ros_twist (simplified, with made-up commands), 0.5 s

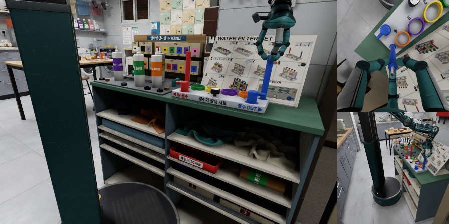R 556 -132 947, 0 0 -100, 64 77 0, 19, tips 0 -18 152, 15 9 151, -16 9 152. Base. Camera -57 -603 983, 39 85 -35, 91 -41 2

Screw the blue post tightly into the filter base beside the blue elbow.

twist: {linear: {x: 0.000, y: 0.000, z: 0.001}, angular: {x: 0.00, y: 0.00, z: 0.03}}
gripper: {position: 0.026}
thumb: {thumb_x: 0.000, thumb_y: -0.007, thumb_z: 0.001}
index: {index_x: 0.008, index_y: 0.004, index_z: 0.001}
middle: {middle_x: -0.008, middle_y: 0.005, middle_z: 0.001}
cmd_vel: {linear: {x: 0.000, y: 0.000}, angular: {z: 0.000}}
